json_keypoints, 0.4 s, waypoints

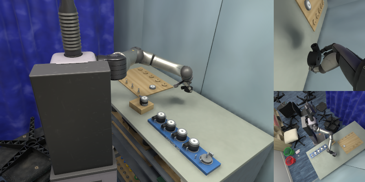R 282 -666 143, -7 -50 -86, 99 -15 1, 31, tips 13 9 105, 13 69 106, 5 37 53, -8 36 47. Base. Camera -712 -50 763, 83 -23 -51, -24 -97 4
{"arm": {"points": [290.0, -605.8, 246.7, 256.7, -661.9, 142.8, 307.5, -669.4, 143.2], "thumb": [13.3, 9.3, 104.6], "index": [13.4, 68.9, 105.6], "middle": [5.1, 37.5, 53.0], "ring": [-8.1, 35.7, 47.5]}, "base": [0.0, 0.0, 0.000]}

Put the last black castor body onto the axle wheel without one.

{"arm": {"points": [117.0, -563.8, 234.7, 97.0, -622.2, 130.2, 133.2, -623.8, 130.5], "thumb": [14.8, 30.4, 101.5], "index": [14.9, 48.2, 102.0], "middle": [5.2, 37.5, 53.0], "ring": [-8.1, 35.7, 47.4]}}
